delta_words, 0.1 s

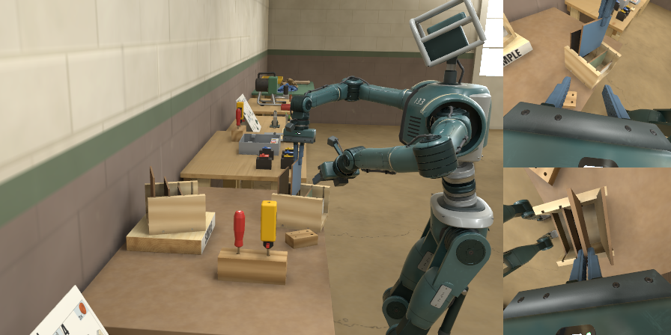R 176 459 1840, -2 100 -6, -95 0 30, 5. L 241 452 1581, -27 54 80, 95 0 31, 60. Base. Camera 680, 0 25 97, 100 -1 0

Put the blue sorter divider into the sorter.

R right 1 down 23 near 1 tipaway 0 close 5 L right 0 B500500500
